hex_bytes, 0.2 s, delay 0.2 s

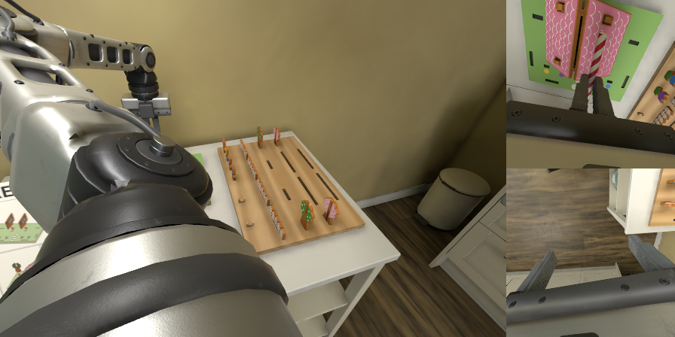R 305 172 113, 0 100 0, -44 0 90, 110. L -284 338 564, -8 100 -4, 96 9 28, 9. Base. Head 64 39. Camera 520, 0 63 78, 100 0 0

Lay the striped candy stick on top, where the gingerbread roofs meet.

80080080080080080000087279B8BA800800800FF8800800800800800
